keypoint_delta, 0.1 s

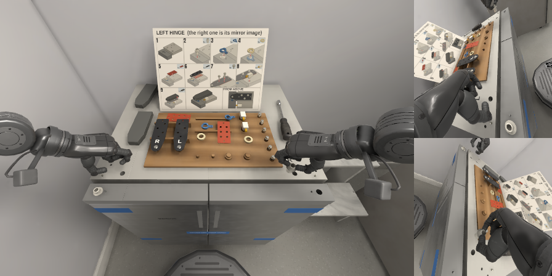R 228 395 237, 5 99 10, -87 -1 49, 4, tips 18 33 106, 18 59 108, 6 45 62, -10 42 56, -22 42 51. L -264 420 248, 3 100 1, -87 3 -49, 20, tips 16 -22 106, 17 -71 108, 6 -44 73, -10 -40 64, -22 -40 56. Base. Head 0 43. Camera 465, 0 76 65, 100 0 0

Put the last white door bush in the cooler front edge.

R551503479500499507509499503t500505498i501493497m500499501r500500500l501499501 L548500537501499503494500498t500500500i500500500m500500501r500500501l500500502 B500500500
